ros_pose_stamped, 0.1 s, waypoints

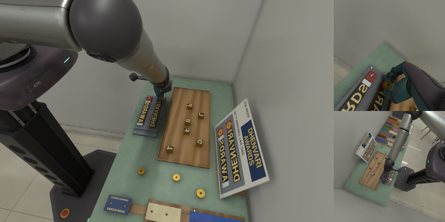R 385 296 50, 0 -1 -100, -10 99 -1, 17, tips 13 30 124, 24 62 126, 6 61 124, -10 41 58, -21 40 53. Base. Camera 546 -294 610, -14 67 -73, 98 22 1
pose: {position: {x: 0.3851, y: 0.2959, z: 0.0502}, orientation: {x: 0.051, y: -0.999, z: 0.004, w: 0.000}}
gripper: {position: 0.0169}
thumb: {thumb_x: 0.0128, thumb_y: 0.0296, thumb_z: 0.1242}
index: {index_x: 0.0240, index_y: 0.0619, index_z: 0.1257}
middle: {middle_x: 0.0058, middle_y: 0.0611, middle_z: 0.1245}
ring: {ring_x: -0.0095, ring_y: 0.0406, ring_z: 0.0580}
little: {little_x: -0.0213, little_y: 0.0402, little_z: 0.0526}
base: {forward: 0.0000, left: 0.0000, turn_left: 0.000}

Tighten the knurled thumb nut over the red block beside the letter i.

pose: {position: {x: 0.3852, y: 0.2972, z: 0.0515}, orientation: {x: -0.274, y: -0.962, z: 0.001, w: 0.001}}
gripper: {position: 0.0021}
thumb: {thumb_x: 0.0188, thumb_y: 0.0526, thumb_z: 0.1162}
index: {index_x: 0.0214, index_y: 0.0478, index_z: 0.1208}
middle: {middle_x: 0.0056, middle_y: 0.0528, middle_z: 0.1214}
ring: {ring_x: -0.0105, ring_y: 0.0416, ring_z: 0.0560}
little: {little_x: -0.0213, little_y: 0.0412, little_z: 0.0516}
base: {forward: -0.0001, left: -0.0001, turn_left: 0.000}
